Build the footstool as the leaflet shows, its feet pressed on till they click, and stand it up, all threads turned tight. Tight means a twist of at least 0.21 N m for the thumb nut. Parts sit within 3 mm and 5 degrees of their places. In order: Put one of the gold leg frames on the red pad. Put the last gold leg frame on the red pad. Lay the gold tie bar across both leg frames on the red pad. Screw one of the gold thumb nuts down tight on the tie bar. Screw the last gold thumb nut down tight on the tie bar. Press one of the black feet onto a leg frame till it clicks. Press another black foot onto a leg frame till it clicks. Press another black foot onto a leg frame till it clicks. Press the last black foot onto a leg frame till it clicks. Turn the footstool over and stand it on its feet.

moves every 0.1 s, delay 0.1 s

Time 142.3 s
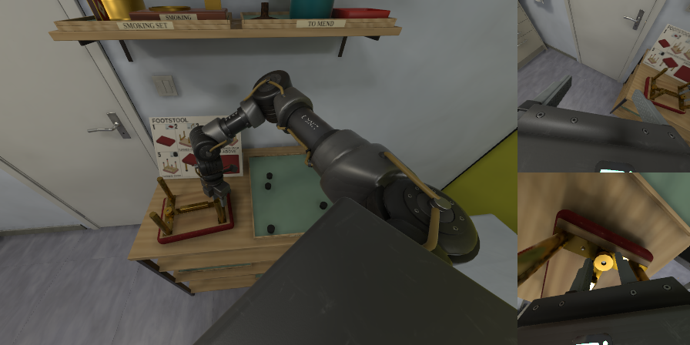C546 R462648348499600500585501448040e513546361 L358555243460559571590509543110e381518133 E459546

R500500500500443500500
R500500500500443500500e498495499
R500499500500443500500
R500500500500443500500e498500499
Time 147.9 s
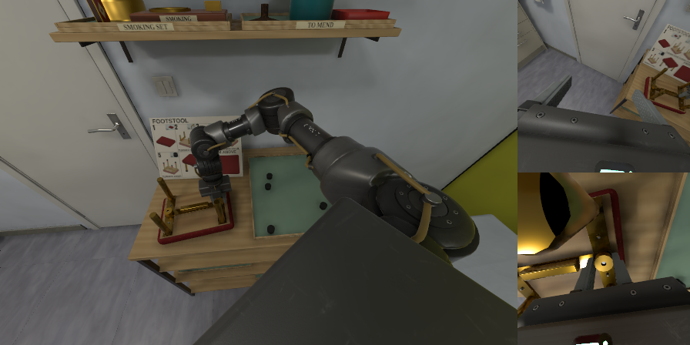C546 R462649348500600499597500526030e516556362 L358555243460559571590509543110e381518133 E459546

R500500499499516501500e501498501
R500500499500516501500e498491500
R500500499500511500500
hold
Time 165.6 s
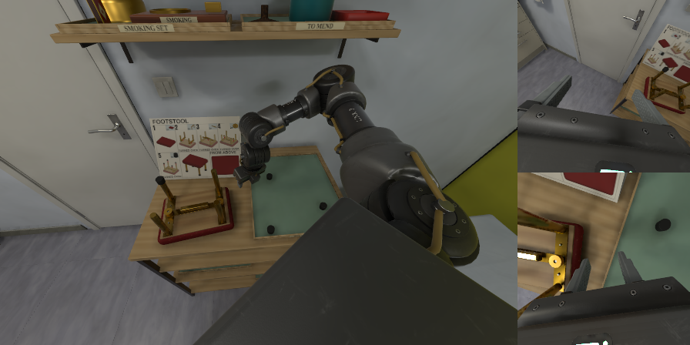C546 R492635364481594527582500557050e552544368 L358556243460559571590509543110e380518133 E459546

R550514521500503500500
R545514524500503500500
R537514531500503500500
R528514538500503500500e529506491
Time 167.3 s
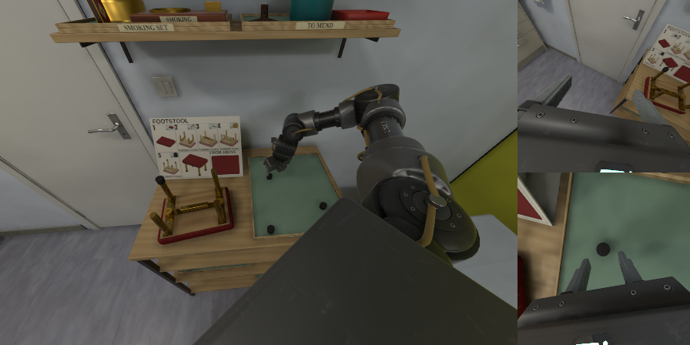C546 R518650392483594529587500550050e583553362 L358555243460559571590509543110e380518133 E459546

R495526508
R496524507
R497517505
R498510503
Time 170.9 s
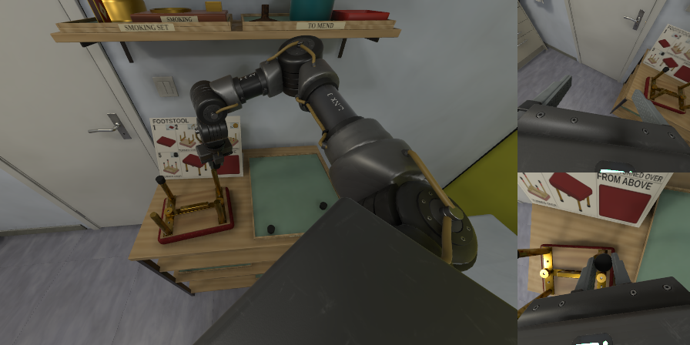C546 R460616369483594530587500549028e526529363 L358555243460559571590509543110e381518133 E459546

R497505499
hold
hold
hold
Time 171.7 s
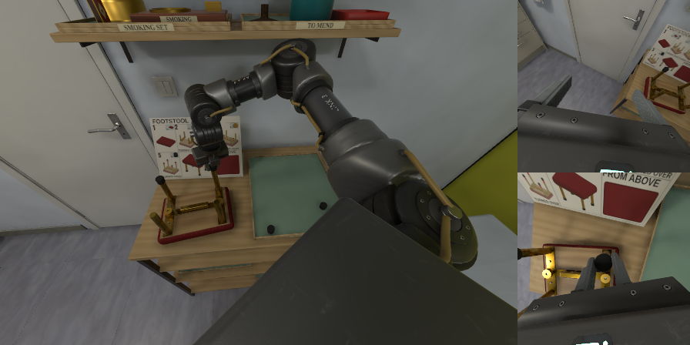C546 R457618368483594530587500549028e523530362 L358555243460559571590509543110e381518133 E459546

R500505500
R500506500
R501506500
R501506500
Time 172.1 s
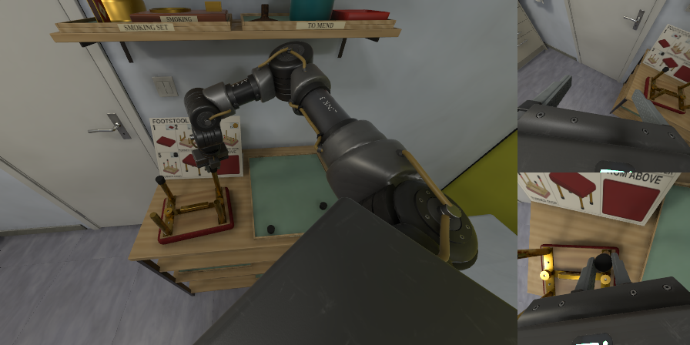C546 R457620368484594530588500548028e522532362 L358555243460559571590509543110e381518133 E459546

R501506500499500500500
R501507500
R501506500
R501505500
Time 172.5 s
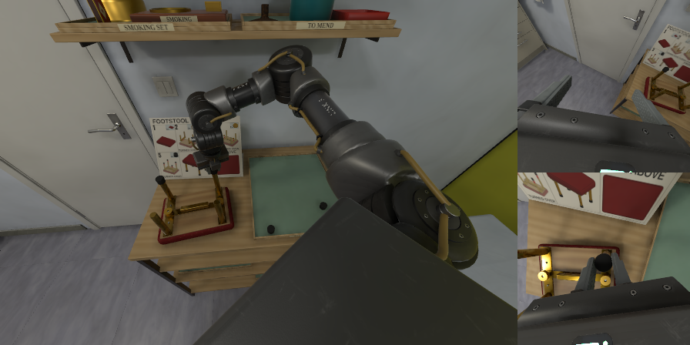C546 R457623368484594529588500548028e522534362 L358555243460559571590509543110e381518133 E459546

R501504500
R501500500
hold
hold
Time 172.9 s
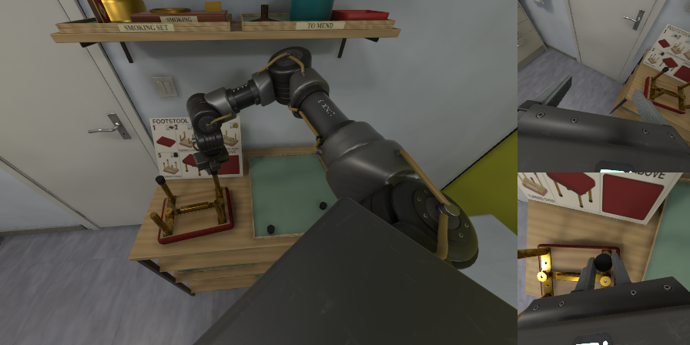C546 R457623368484594529588500548028e522534363 L358555243460559571590509543110e381518133 E459546

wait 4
R501503500
R501505500
R501507500
R501510500
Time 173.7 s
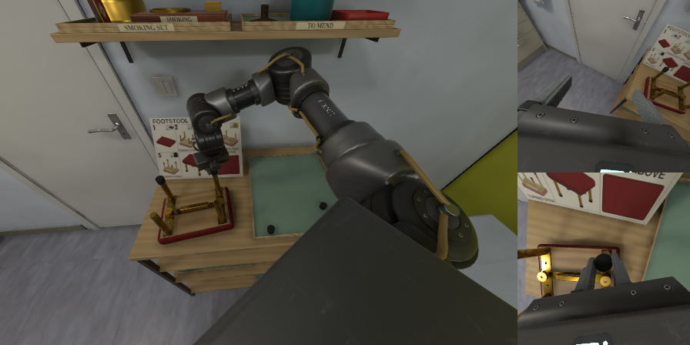C546 R457623368484594530588500548028e522534363 L358555243460559571590509543110e381518133 E459546

R501512500
R501515500
R502516500
R500501502500500500500
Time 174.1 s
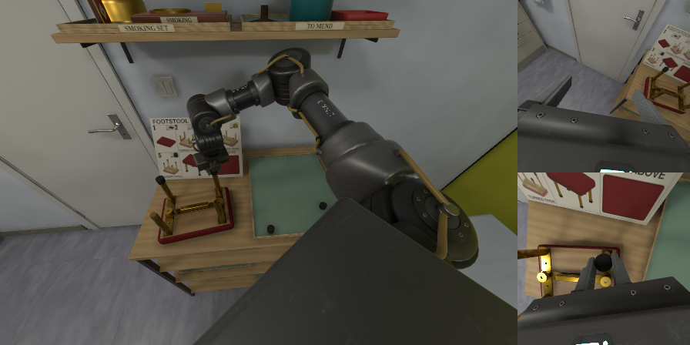C546 R457624368483594530588500548028e521535363 L358555243460558571590509543110e380519134 E459546

R501501501499500499500
hold
hold
hold
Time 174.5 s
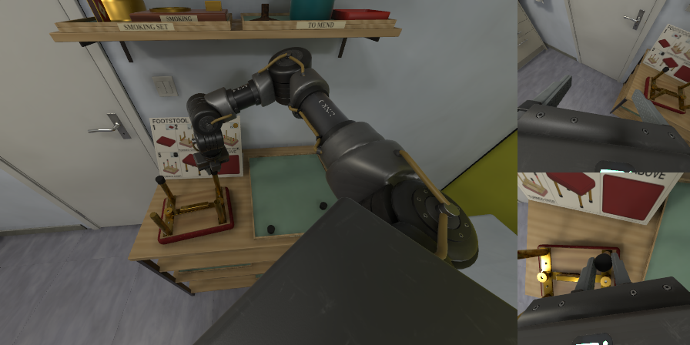C546 R457623368483594530588500548028e522535362 L358555243460559571590509543110e381518133 E459546

hold
R501500499
R501499499
hold
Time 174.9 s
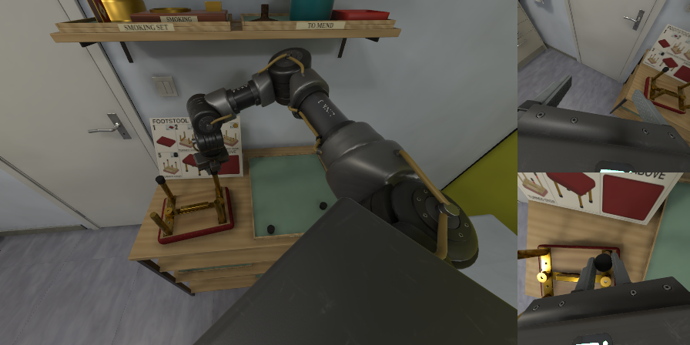C546 R457623368483594530588500548028e522535363 L358555243460559571590509543110e381518133 E459546

hold
hold
R501499499499500499518
hold
hold
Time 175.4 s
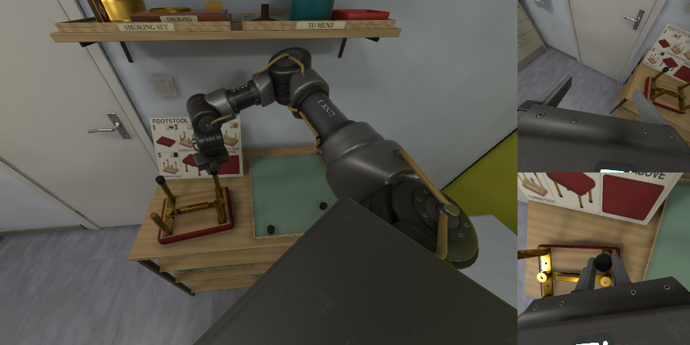C546 R457623368484594530588500548034e522535362 L358555243460559571590509543110e381518133 E459546

R500499500
hold
hold
hold
R501497500
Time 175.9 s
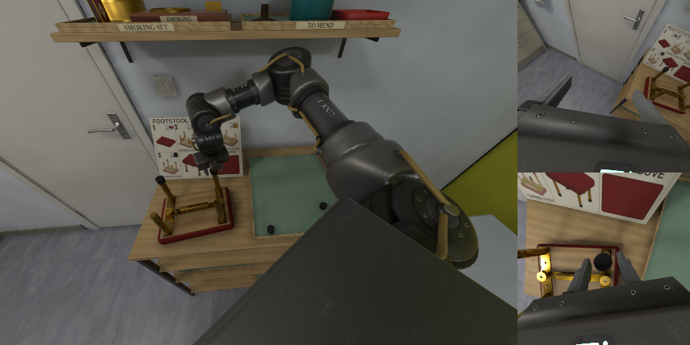C546 R457623367484594529588500548046e522534362 L358555243460559571590509543110e381518133 E459546

R501494500
R501488500
R500484499
R500483499
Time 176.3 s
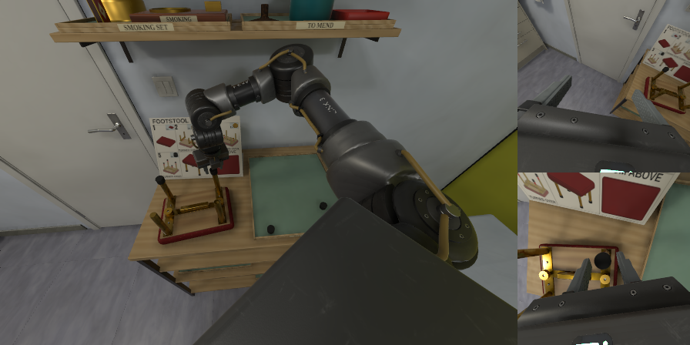C546 R457620368484594529588500548046e522533362 L358555243460559571590509543110e381518133 E459546

R501484500e503483497
R501487500e501482496
R501490500e500485496
Re501492498
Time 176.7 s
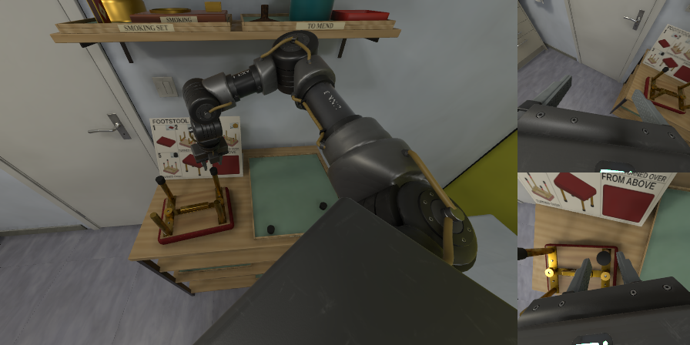C546 R458614367484594529588500548046e523527361 L358556243460559571590509543110e380519133 E459546

hold
hold
hold
hold
B496500500
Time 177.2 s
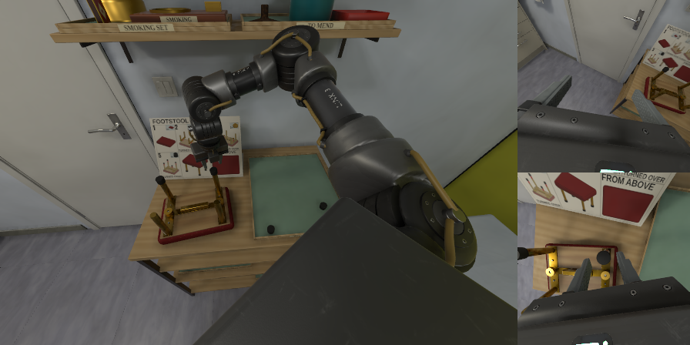C546 R458613367484594529588500548046e523525360 L358556243460559571590509543110e381518133 E459546

B485500500
B469500502
B455499508
B446498512
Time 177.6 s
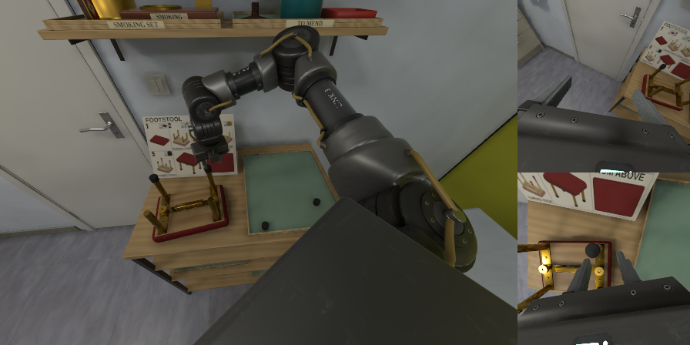C546 R458614367485595529588500548046e523525360 L358556243461559570590509543110e380518133 E459546

B444498511
B449498509
B460498507
B475498505
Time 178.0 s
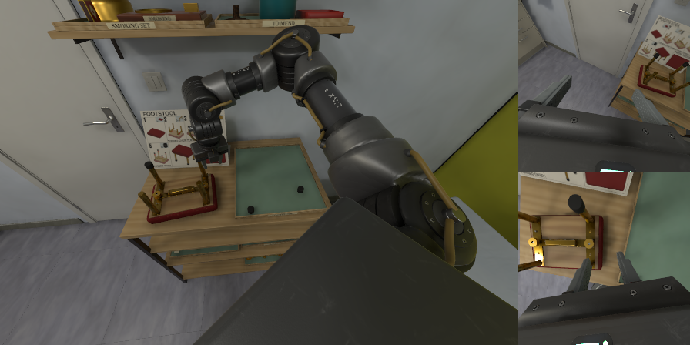C545 R457612368484594530588500548046e521525364 L358555243460558571590509543110e378519136 E459546

hold
hold
hold
hold
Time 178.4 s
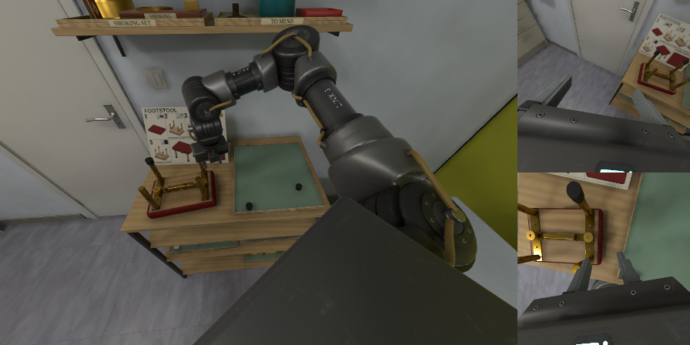C546 R458613367484594529588500548046e523525360 L358556243460559571590509543110e381519133 E459546

hold
hold
hold
hold
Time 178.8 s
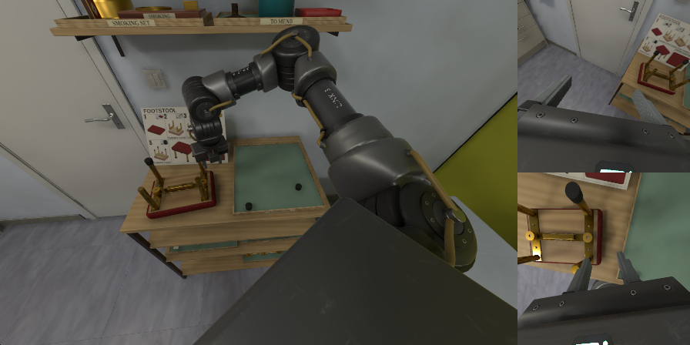C546 R458613367484594529588500548046e522525361 L358555243460558571590509543110e380519133 E459546

hold
hold
R504503498500501500500 B500500500
R508507495500502500504
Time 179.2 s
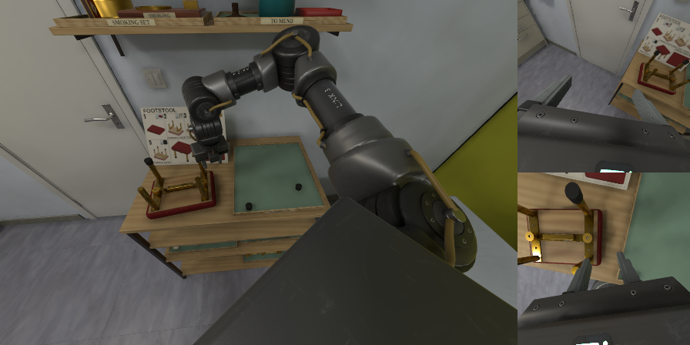C546 R458613367484594529588500548046e523525360 L358556243460559571590509543110e381518133 E459546

R514514491500505500500
R520520488500507500500
R527527483500509500500
R532532480500510500500
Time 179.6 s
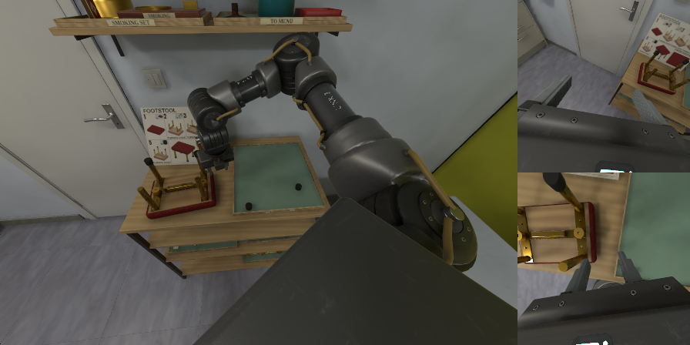C546 R464620363486594530591500541050e524528362 L358556243460559571590509543110e381518133 E459546

R536535478500511500500
R536535477500512500500e497521503
R536536476500512500500e495521502
R534534478501511500500
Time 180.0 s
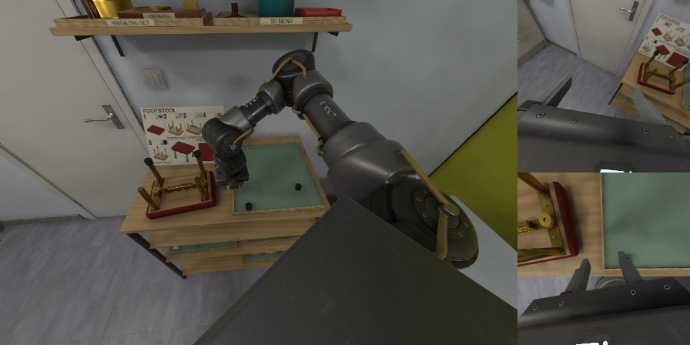C546 R478634354491594532597500526050e525536364 L358555243460559571590509543110e380519133 E459546

R531529481500510500500
R526523484500508500500
R518517489500506500500
R511511493
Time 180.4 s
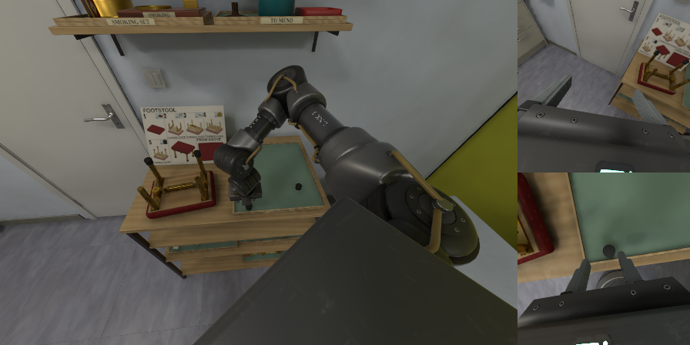C546 R490645347495594534599501513050e523545364 L358555243460559571590509543110e381518133 E459546

R505505497
R502501498500501499500
hold
R500500500500500500500
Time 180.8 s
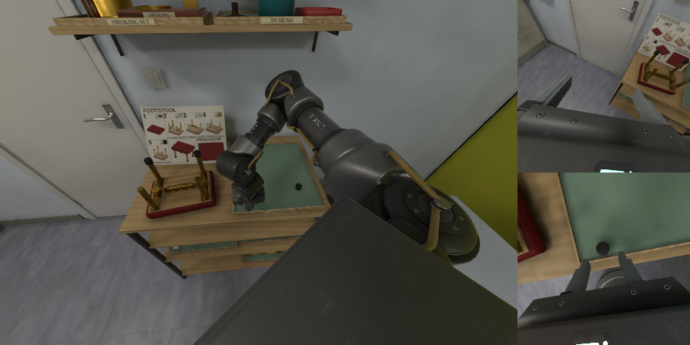C546 R492647346496594534599500511050e522547364 L358555243460559571590509543110e381518133 E459546

hold
R500500500
R500502501
R499507503
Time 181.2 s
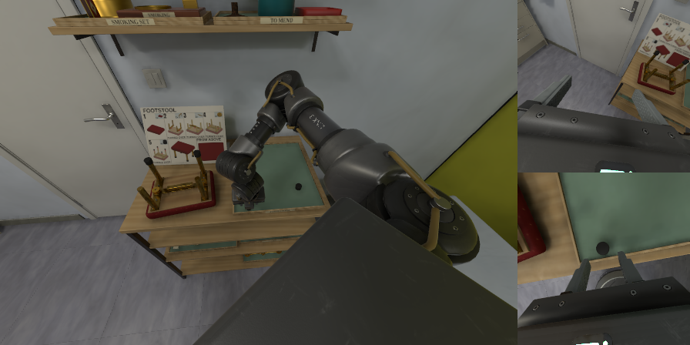C546 R492647346496594534599500511050e522547364 L358555243460559571590509543110e381518133 E459546

R499514505
R499522508
R499525510
R499525510
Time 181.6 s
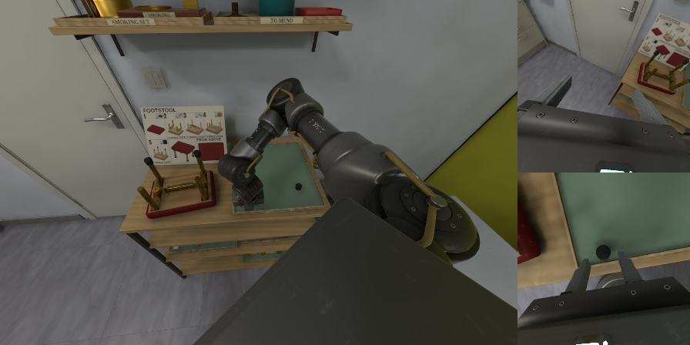C546 R492653348496594534599500511050e523552365 L358555243460559571590509543110e381518133 E459546

R499520508
R500514505
R499507502
R500503501
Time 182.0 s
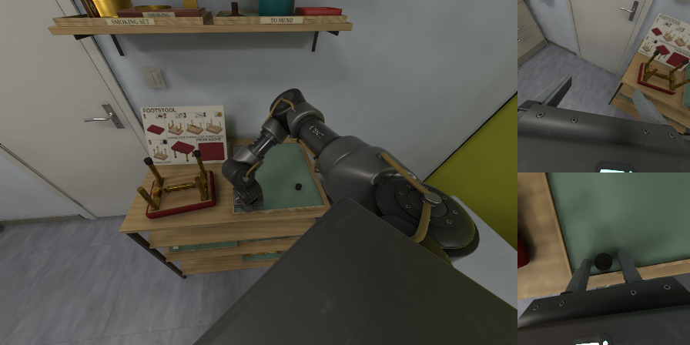C546 R492661351496594534599500511050e526559365 L358555243460559571590509543110e381518133 E459546

hold
hold
R500500500499500500460
R500500500499500500460
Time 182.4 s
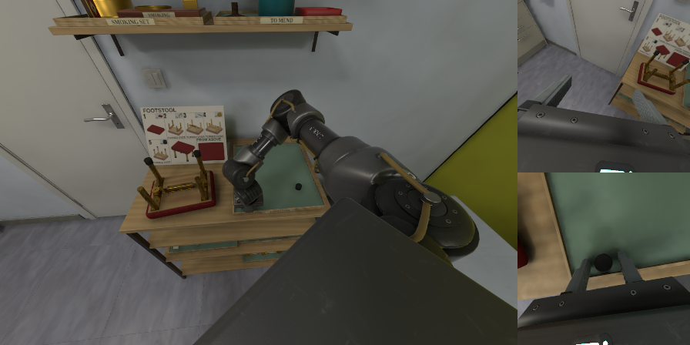C546 R492661351496594534599500511050e526560365 L358555243460559571590509543110e381518133 E459546

R500499500500500500460
R500499500500500500460
R500500499500500500470e496496499
Re496496499
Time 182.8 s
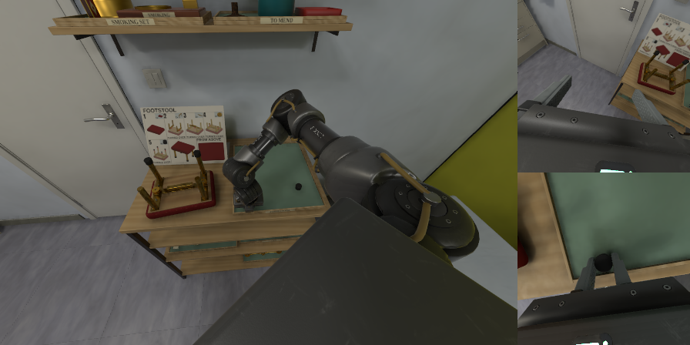C546 R492661351496594533599500511029e527559365 L358555243460559571590509543110e381518133 E459546

R500500500
hold
hold
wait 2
R500497500
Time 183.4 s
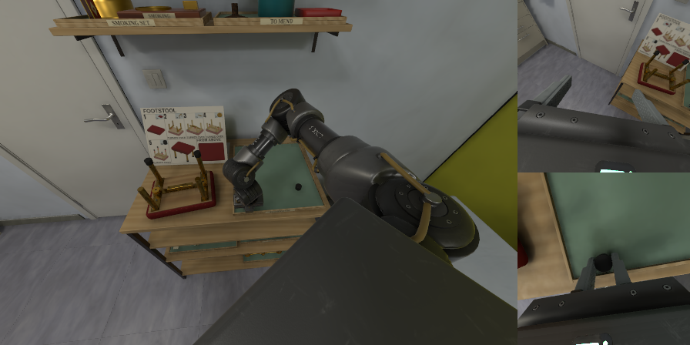C546 R492662351496594533599500511028e526559365 L358556243460559571590509543110e380519133 E459546

R499492499
R495486498500499500500
R490481495500498500500
R480476491500496500500
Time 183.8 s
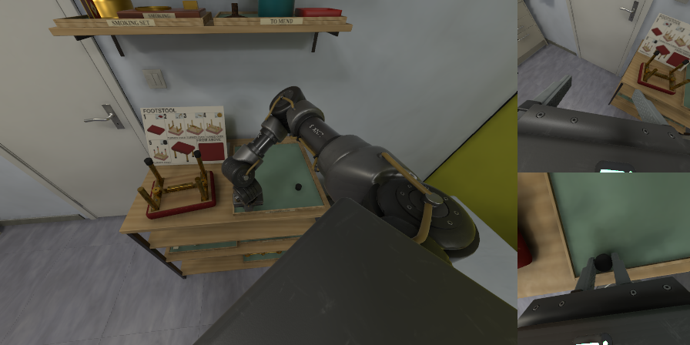C546 R491659351496594533599500512028e525557365 L358556243460559571590509543110e380519133 E459546

R471474487500493500500
R460474482500490500500
R454475479500489500500e459480484
R450476478500489500500e454471478
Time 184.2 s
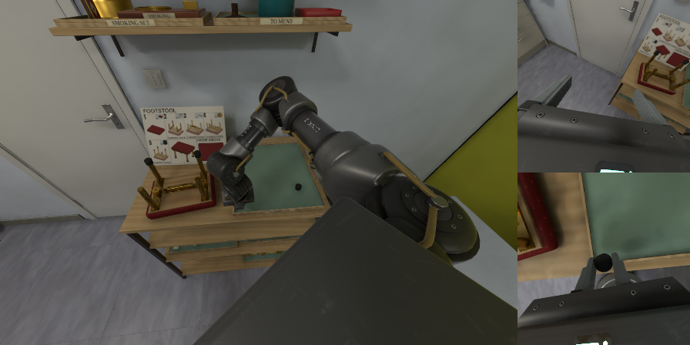C546 R480649346493594533598500521028e516549362 L358556243460559571590509543110e380518133 E459546

R450476478500488500500e459470477
R449476478500488500500e464476477
R450477480500488500500e470484479
R449477485500488501500e475484480
